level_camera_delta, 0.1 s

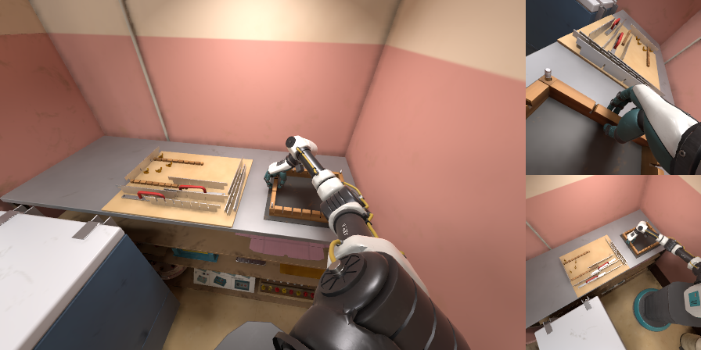R 67 583 632, -3 100 -4, -99 -2 16, 25, tips 15 27 124, 24 67 126, 7 66 125, -10 42 58, -22 40 52. Base. Head -45 38. Camera 630, 1 64 77, 100 -2 0

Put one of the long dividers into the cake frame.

R500500500500500500501t500500500i500501500m500501500r500498503l501499504 B500500500
